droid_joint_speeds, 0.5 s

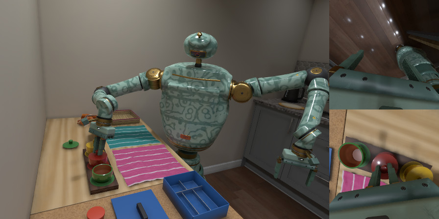R joints 60 57 -56 109 94 -108 93, 503 -314 88, 23 -5 -97, -23 -97 0, 20. L joints 11 116 -44 121 107 -49 31, 286 497 76, 0 0 -100, 0 -100 0, 110. Torso joints 300. Base. Camera 1156 176 537, -92 -29 -28, -33 94 10

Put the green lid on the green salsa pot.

[0.02, 0.01, 0.00, 0.01, 0.03, -0.02, 0.01, 0.64, 0.00, 0.00, 0.00, 0.00, 0.00, 0.00, 0.00, 0.00, 0.000, 0.000, 0.000, 0.000]
